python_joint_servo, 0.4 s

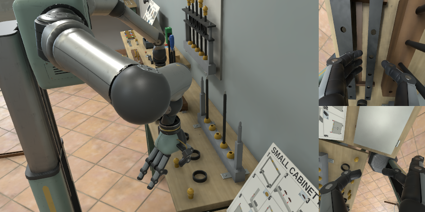R joints 81 69 -107 136 -73 -21 -48, 315 -295 999, 0 0 -100, -93 -37 0, 44, tips 0 -32 129, 23 96 135, 0 30 131, -23 102 129. L joints 72 61 -121 66 -43 9 -79, 454 565 844, 1 0 -100, 100 0 1, 46, tips 0 33 145, 23 -30 146, 0 -31 146, -23 -31 147. Torso joints 910. Base. Camera 178 -1009 1618, 14 87 -48, 98 -20 -8
right.servo_j([1.409, 1.206, -1.876, 2.366, -1.278, -0.362, -0.837])
right.gripper.move(0.044)
right.move_thumb(0.000, -0.032, 0.129)
right.move_index(0.023, 0.096, 0.135)
right.move_middle(0.000, 0.030, 0.131)
right.move_ring(-0.023, 0.102, 0.129)
left.servo_j([1.258, 1.070, -2.109, 1.150, -0.751, 0.157, -1.377])
left.gripper.move(0.046)
left.move_thumb(0.000, 0.033, 0.145)
left.move_index(0.023, -0.030, 0.146)
left.move_middle(0.000, -0.031, 0.146)
left.move_ring(-0.023, -0.031, 0.147)
torso.move(0.910)
base.move(0.000, 0.000, 0.000)

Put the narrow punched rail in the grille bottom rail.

right.servo_j([1.409, 1.206, -1.876, 2.365, -1.278, -0.361, -0.838])
right.move_index(0.023, 0.100, 0.131)
right.move_ring(-0.023, 0.102, 0.130)
left.servo_j([1.258, 1.067, -2.108, 1.149, -0.751, 0.156, -1.375])
left.move_index(0.023, -0.031, 0.147)
left.move_middle(0.000, -0.030, 0.147)
left.move_ring(-0.023, -0.030, 0.147)
